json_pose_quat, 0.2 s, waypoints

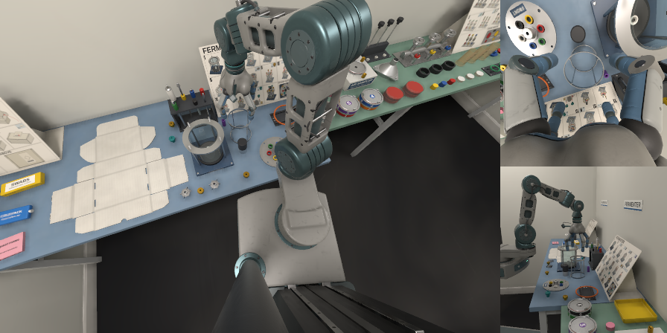R 497 173 204, 0 0 -100, 78 62 0, 119, tips 0 -69 157, 69 0 158, 0 69 158, -69 0 158. Base. Camera -2 160 756, 40 -3 -92, -6 -100 0
{"arm": {"position": [0.497, 0.173, 0.204], "rotation": [0.001, 0.434, 0.901, -0.002], "gripper": 0.119, "thumb": [0.000, -0.069, 0.157], "index": [0.069, 0.000, 0.158], "middle": [0.000, 0.069, 0.158], "ring": [-0.069, 0.000, 0.158]}, "base": [0.000, 0.000, 0.000]}

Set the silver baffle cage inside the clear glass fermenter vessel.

{"arm": {"position": [0.497, 0.173, 0.196], "rotation": [-0.001, 0.433, 0.901, -0.001], "gripper": 0.120, "thumb": [0.000, -0.070, 0.158]}}
